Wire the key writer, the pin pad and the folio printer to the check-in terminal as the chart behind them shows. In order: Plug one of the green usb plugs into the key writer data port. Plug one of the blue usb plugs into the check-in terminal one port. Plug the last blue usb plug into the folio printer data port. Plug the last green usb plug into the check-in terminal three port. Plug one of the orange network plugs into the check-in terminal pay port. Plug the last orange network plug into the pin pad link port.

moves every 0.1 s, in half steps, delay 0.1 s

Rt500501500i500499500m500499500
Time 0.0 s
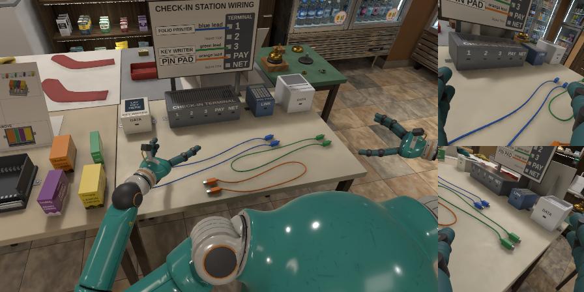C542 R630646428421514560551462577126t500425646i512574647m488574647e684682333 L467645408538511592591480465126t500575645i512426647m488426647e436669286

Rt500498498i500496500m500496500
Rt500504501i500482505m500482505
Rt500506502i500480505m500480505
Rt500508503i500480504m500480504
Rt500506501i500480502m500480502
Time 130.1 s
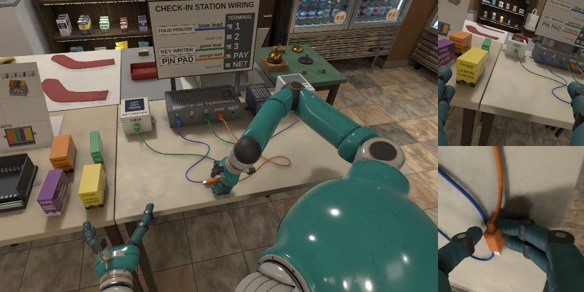C542 R499678399467591526519533408024t500458646i512496638m488501642e561622445 L442645343476510596594480526126t500575645i512426647m488426647e489669226

Rt500510500i500507503m500496497
Rt500516501i500503502
Rt500515502i500497498
Rt500515501i500495497
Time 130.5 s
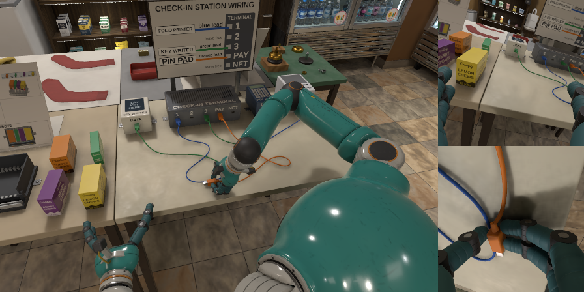C542 R499678399467591526519533408012t500469646i512497637m488498639e561622445 L442645343476510596594480526126t500575645i512426647m488426647e489669226

Rt500515500i500494496
Rt500518498i500496498m500498499
Rt500518497m500496498
Ri500495497m500494497
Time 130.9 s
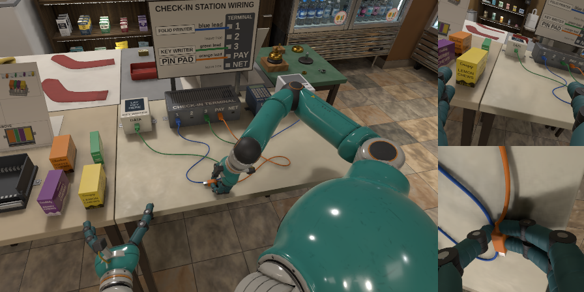C542 R499678400466590527518534408007t500474649i512496637m488500640e561622445 L442645343476511596594480526126t500575645i512426647m488426647e489669226

R501508496497498499500i500494496m500491495
Ri500493495m500489494
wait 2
R501494497
R501476497e501480497
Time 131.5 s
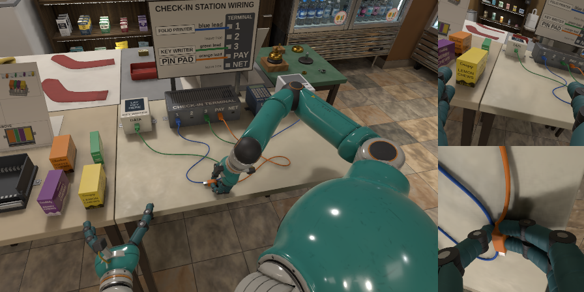C542 R499678400466590527519534408007t500474649i512495637m488499640e561622445 L442645343476511596594480526126t500575645i512426647m488426647e489669226

R500450500e506460498
R498432501i500498499m500496497e505458496
R500452500i500496498m500494496e503474497
R500484500i500494497m500491494
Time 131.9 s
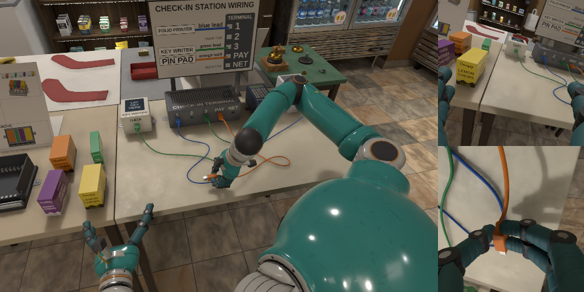C542 R499667399466591525519533408007t500476649i512497637m488501641e562614445 L442645343476510596594480526126t500575645i512426647m488426647e489669226

Ri500491495m500487491
Ri500489493m500485490
R503498503498502501500i500488492
R516492522489510506500
